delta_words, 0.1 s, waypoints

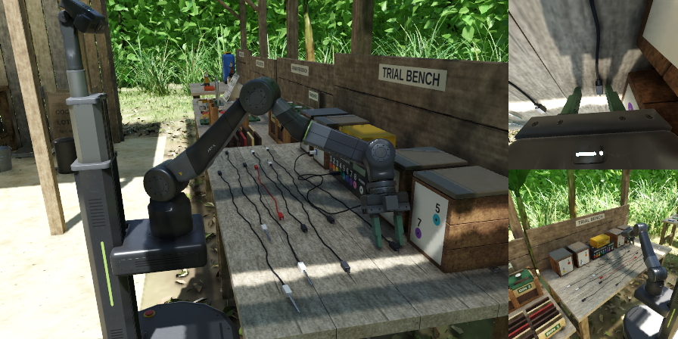R 325 492 913, 6 91 -41, 99 0 14, 45. Base. Camera 512, -1 30 95, 100 3 0

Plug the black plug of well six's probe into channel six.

R down 1 tipaway 0 close 40 B500500500
